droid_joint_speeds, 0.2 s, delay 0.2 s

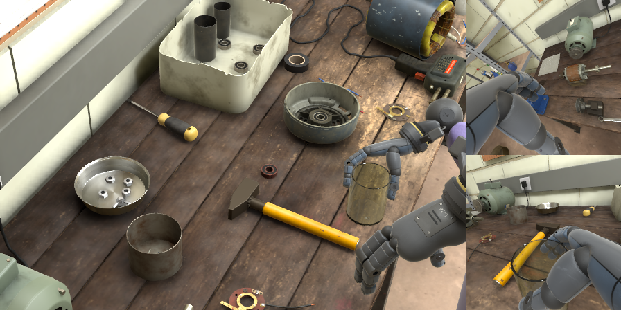R joints -19 3 84 128 84 -92 9, 191 -492 72, 49 55 -68, 77 -64 4, 72, tips 17 -4 105, 26 84 107, 7 84 107. L joints 129 -1 -79 89 -94 101 -91, 406 -82 375, 0 0 -100, -100 0 0, 83, tips 17 11 104, 26 -92 107, 7 -92 107. Torso joints 363. Camera 828 417 1110, -27 -69 -67, -94 33 3

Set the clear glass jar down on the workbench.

[-0.05, 0.10, 0.10, -0.09, 0.11, -0.04, 0.00, 0.00, 0.000, 0.000, 0.000, 0.000, 0.000, 0.000, 0.000, 0.000, 0.000, 0.00, 0.00, 0.00, 0.00, 0.00, 0.00, 0.00, 0.00, 0.000, 0.000, 0.000, 0.000, 0.000, 0.000, 0.000, 0.000, 0.000, 0.000]
